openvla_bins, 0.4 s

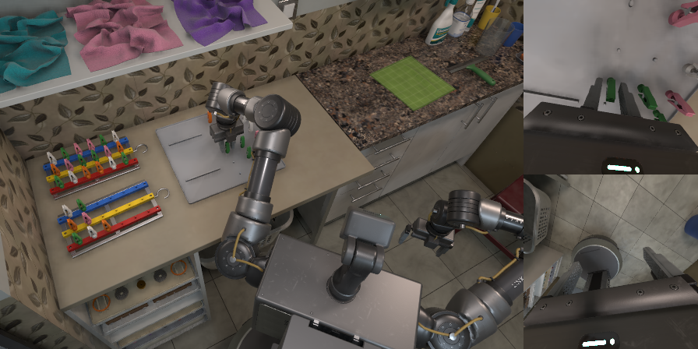R 510 231 1217, -6 58 81, 94 31 -16, 110. L -128 -102 1398, -6 58 81, 89 -34 31, 30. Base. Camera 1977, 6 -58 -81

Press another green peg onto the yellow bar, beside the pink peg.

128 128 128 128 128 128 255 128 128 128 128 128 128 5 128 128 128
